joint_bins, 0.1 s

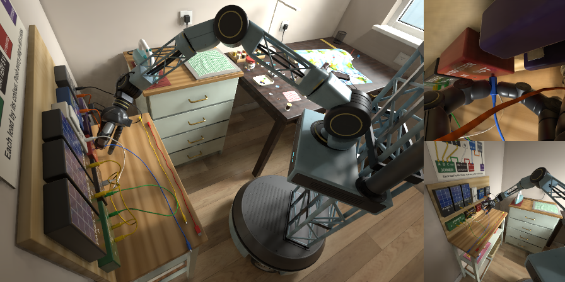R joints 8 67 32 71 -138 -51 -145, 866 372 855, -4 86 -50, 50 -42 -76, 6, tips 0 -17 157, 30 106 171, 0 13 159, -30 105 171. Torso joints 447. Base. Camera 335 703 1519, 18 -64 -75, -92 -38 10

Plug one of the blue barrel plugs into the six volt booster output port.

127 129 128 127 128 128 129 0 128 129 127 128 126 129 128 126 127 128 127 128 128 128 128 128
